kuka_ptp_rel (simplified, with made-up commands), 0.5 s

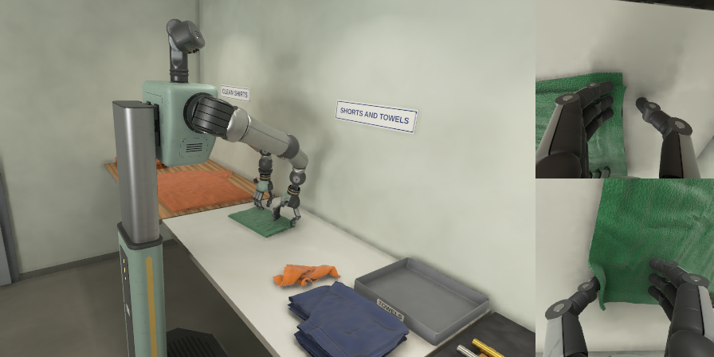R joints 69 -2 -103 39 -64 8 14, 575 11 28, -11 18 -98, -47 86 21, 68, tips 0 -43 145, 23 43 147, 0 43 147, -23 43 147. L joints 78 23 -119 62 -54 5 -47, 600 232 24, 1 0 -100, 100 0 1, 32, tips 0 26 145, 23 -24 146, 0 -24 147, -23 -24 147. Torso joints 863. Base. Camera -396 -1215 722, 55 78 -30, 83 -56 5

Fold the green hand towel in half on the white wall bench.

R: GRIP(73.3)
R: SET_thumb({thumb_x 0.0, thumb_y -1.5, thumb_z -0.3})
L: PTP_REL {A1 -0.09, A2 0.26, A3 -0.09, A4 -0.09, A5 0.18, A6 0.07, A7 -0.30}
L: GRIP(33.3)
